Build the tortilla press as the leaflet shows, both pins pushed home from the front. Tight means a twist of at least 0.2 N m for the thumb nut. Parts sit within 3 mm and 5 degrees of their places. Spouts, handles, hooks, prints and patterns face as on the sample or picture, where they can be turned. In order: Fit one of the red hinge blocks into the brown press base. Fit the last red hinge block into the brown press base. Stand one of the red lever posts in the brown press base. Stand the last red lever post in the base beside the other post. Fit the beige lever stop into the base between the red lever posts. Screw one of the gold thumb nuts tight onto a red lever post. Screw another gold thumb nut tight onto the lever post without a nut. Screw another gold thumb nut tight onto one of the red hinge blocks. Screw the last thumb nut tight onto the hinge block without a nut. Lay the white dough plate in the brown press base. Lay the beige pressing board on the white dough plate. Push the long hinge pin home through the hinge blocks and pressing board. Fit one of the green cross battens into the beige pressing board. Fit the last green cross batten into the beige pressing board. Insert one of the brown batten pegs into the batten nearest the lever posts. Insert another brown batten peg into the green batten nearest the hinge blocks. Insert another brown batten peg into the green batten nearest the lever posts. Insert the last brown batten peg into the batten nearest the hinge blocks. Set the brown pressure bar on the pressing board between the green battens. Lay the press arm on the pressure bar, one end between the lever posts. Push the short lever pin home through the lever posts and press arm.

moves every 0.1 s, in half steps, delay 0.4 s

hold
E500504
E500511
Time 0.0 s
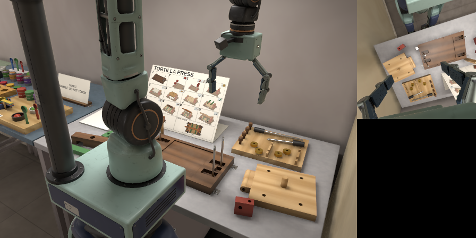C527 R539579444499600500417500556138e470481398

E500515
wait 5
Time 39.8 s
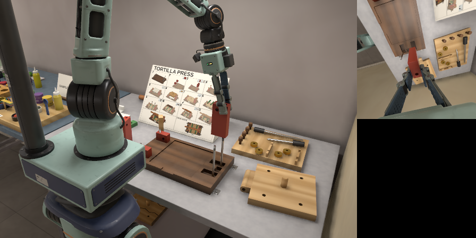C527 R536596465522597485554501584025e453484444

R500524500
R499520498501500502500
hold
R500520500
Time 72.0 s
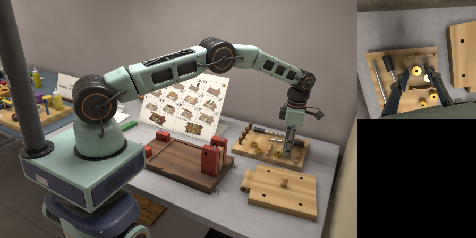C527 R603650484500600500467500406049e525551457

hold
hold
hold
R500484500e494490506
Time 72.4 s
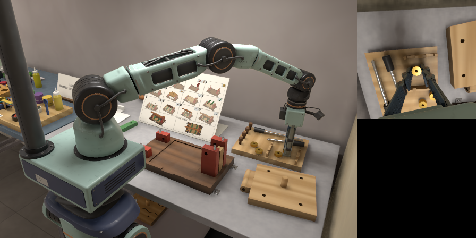C527 R603650484500600500467500406028e525551457

R494468499
R469458492
R442456483500502500500
R422452478
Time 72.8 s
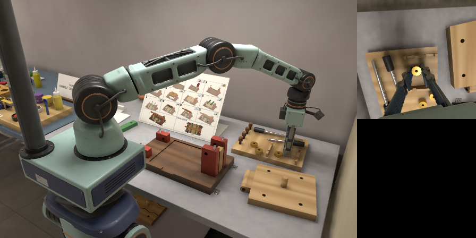C527 R603649484500600500467500406027e525550458

R413454475
R409456473499502503500
R409456473
R412456473498502504500
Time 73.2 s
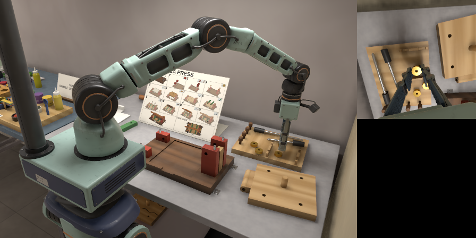C527 R593639481501600500466501406027e517530456

R410458474
R410456474499502503500
R412456473499502503500
R412456473499502503500
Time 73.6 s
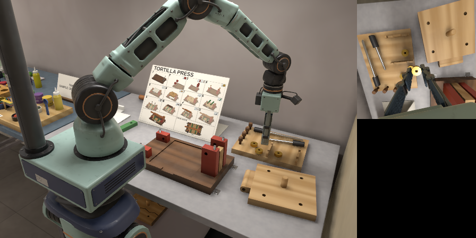C527 R573630475501600500465501406027e504510452

R410458474
R416462476499502503500
R424470477
R450496485498502504500
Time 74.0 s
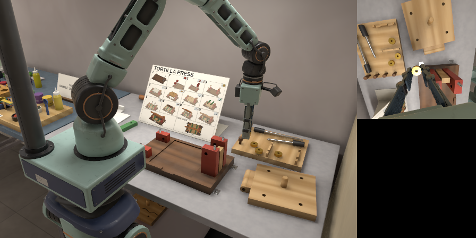C527 R553620470501600501463501407027e487496446

R476518492
R494518499
R500506500500500500500
hold
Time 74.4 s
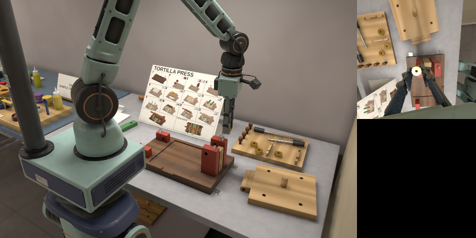C527 R537614465500600500462500407027e474488441

hold
hold
hold
hold
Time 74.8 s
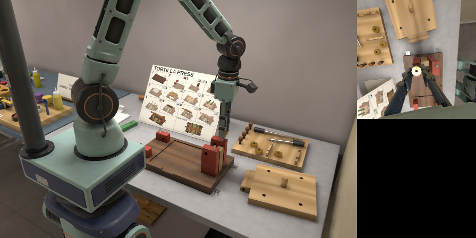C527 R536617465500600500462500408027e475489441

R500502500
R500506500
R500508500
R500508500
R500510500
R500510500
R500508500
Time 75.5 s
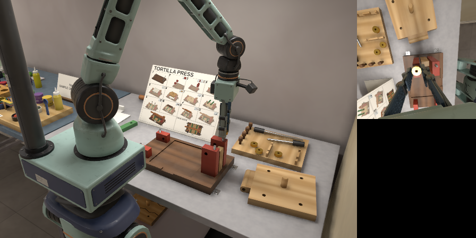C527 R536618465500600500462500408027e476489442

R500508500
R500510500
R500510500
R500500500
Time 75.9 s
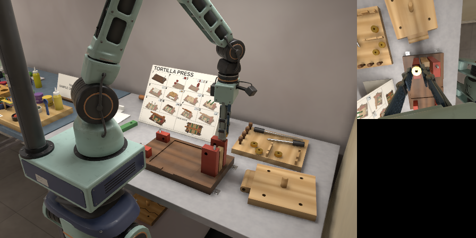C527 R536619465499600500462500408027e477490442

hold
hold
hold
hold
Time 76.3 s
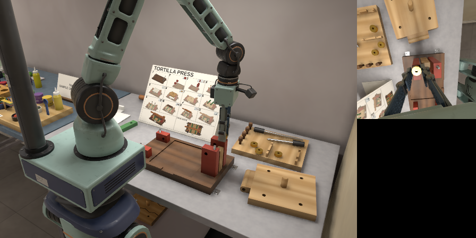C527 R536621465500600500462500408027e478490443

hold
R500500500500508500500
R500500500500546500500
R500500500500586500500
R500500500500602500500
R500500500500606500500
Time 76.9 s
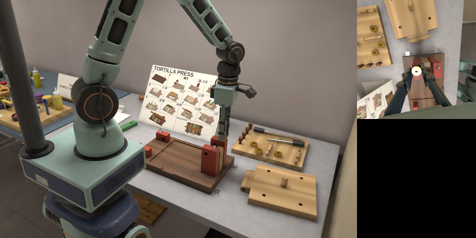C527 R536621465500600500460500408027e477490443

R500500500500606500500
R500500500500608500500
R500500500500606500500
R500500500499606498500
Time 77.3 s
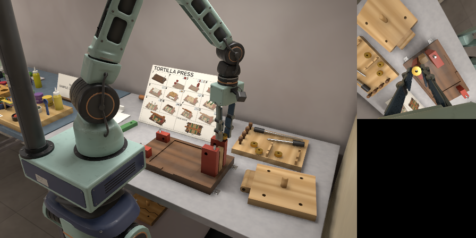C527 R536621465499600500405499468027e476490446

R500500500499608498500
R500500500501608497500
R502500499501606497500
R502500499499608498500e489506531
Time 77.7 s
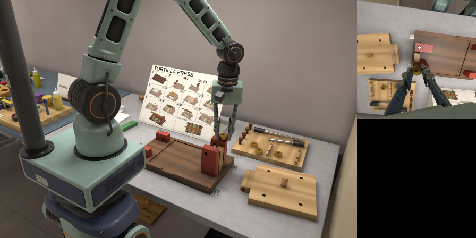C527 R536621465500600499407500537027e475491450

R502500499499608498500
R502500499499608498500
R502500499500608500500
R502500499501608497500
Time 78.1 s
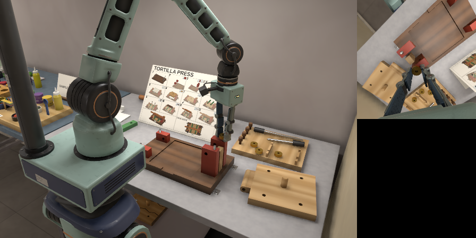C527 R536621465500600499464500593027e473492455

R502500499499608498500
R502500499502608499500e489514538
R502500499501606497500
R502500499499606498500
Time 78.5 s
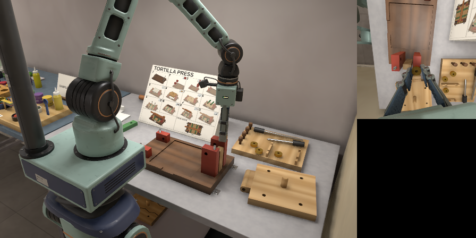C527 R536621465500600499553501585027e470493461

R502500499501606497500
R502500499501608497500
R502500499501608497500
R501500497501608497500
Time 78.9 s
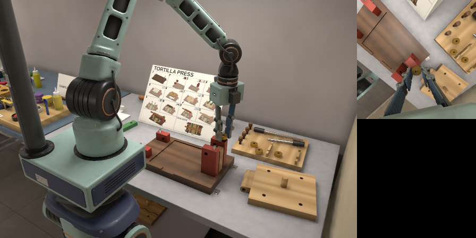C527 R536621465499600500598501520027e468496470

R501500497499608498500
R499500498499608498500
R499500498499608498500
R499500498499608498500e487544551
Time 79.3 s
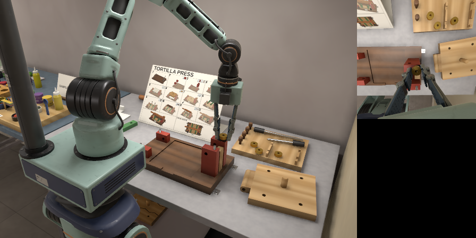C527 R536621465500600500581500442027e465501478

R499500498499606498500
R499500498499600498500
R499500498499562498500
hold
